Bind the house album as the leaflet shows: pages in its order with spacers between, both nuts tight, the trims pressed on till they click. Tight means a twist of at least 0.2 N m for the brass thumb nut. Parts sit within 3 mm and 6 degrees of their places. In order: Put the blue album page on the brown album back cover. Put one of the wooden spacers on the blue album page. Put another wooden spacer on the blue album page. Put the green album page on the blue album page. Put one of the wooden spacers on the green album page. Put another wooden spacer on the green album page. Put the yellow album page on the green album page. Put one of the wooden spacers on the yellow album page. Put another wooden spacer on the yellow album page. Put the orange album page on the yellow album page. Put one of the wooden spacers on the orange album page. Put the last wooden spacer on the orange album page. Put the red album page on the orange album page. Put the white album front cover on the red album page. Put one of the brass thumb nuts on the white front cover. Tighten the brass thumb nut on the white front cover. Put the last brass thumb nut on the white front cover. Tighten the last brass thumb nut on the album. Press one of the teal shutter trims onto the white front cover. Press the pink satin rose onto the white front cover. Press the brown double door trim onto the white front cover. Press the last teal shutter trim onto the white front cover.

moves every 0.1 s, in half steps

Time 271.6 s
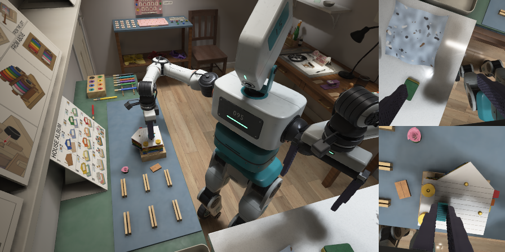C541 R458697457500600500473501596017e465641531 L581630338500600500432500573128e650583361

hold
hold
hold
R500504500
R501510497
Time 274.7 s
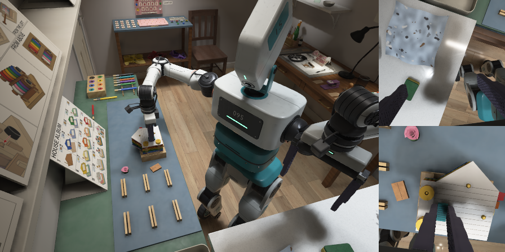C541 R458702457500600499473501596025e466642531 L581630338500600500432500573128e650583361

hold
hold
hold
R499496498
R499486498
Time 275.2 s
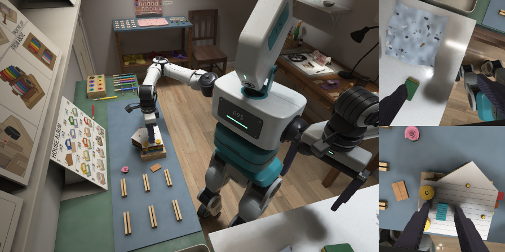C541 R458701456500600499473501596046e465642531 L581630338500600500432500573128e650583361

R490474487500494500500
R475466472500486500500
R458470453500478500500
R444486437501470502500e459516430
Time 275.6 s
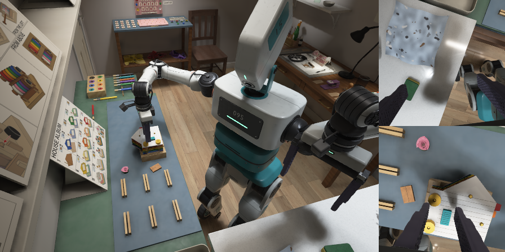C541 R453694450500600499463501593046e460644524 L581630338500600500432500573128e650583361

R438510433501468502500e463516424
R441534434501468502500e472518434
R444554437500470500500e479524441
R446566440498472501500
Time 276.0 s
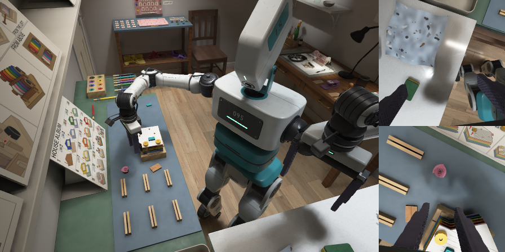C541 R440700436501600500442501581046e453648508 L581630338500600500432500573128e650583361

R448572446499474503500
R455570452499476503500
R467558464499482503500
R481538480499490503500
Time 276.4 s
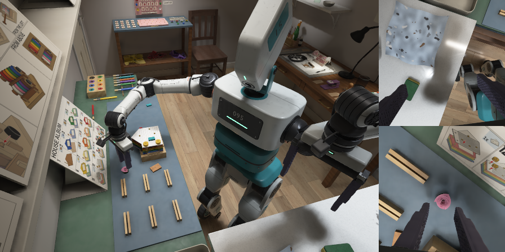C541 R431715425501600500428500570046e452654497 L581630338500600500432500573128e650583361

R490522491499496503500
hold
hold
hold
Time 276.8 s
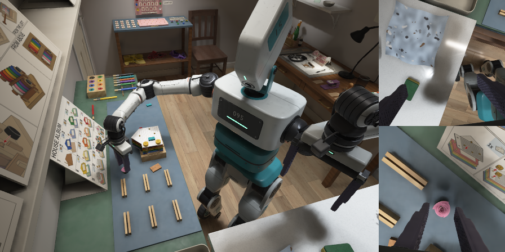C541 R429718424500600500427500568046e452655496 L581630338500600500432500573128e650583361

R500506500
R500514500
R500524500
R498528501
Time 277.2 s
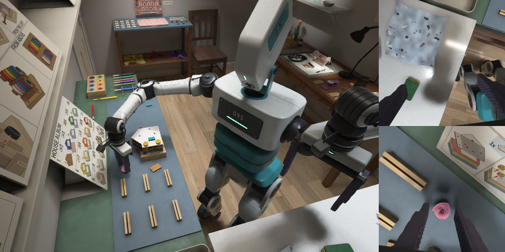C541 R429720424500600500427500569046e452656496 L581630338500600500432500573128e650583361

R498524501
R500516500
R500508500
hold
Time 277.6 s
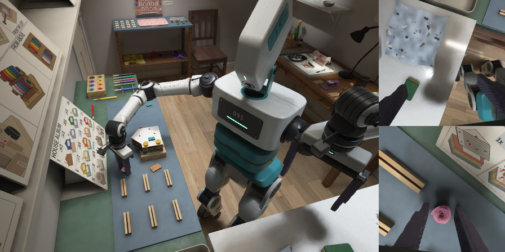C541 R429724424500600500427500569046e452657496 L581630338500600500432500573128e650583361

hold
R500500500500500500460
R500500500500500500460
R500500500500500500460
hold
R500500500500500500468
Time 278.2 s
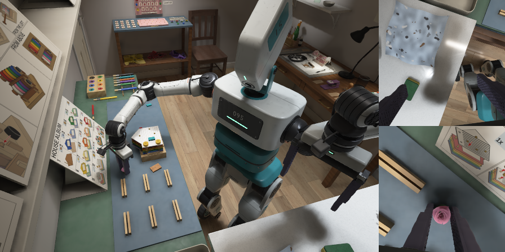C541 R429724424500600500427500569031e452657496 L581630338500600500432500573128e650583361

hold
hold
R502490504
R504476509
R509452527
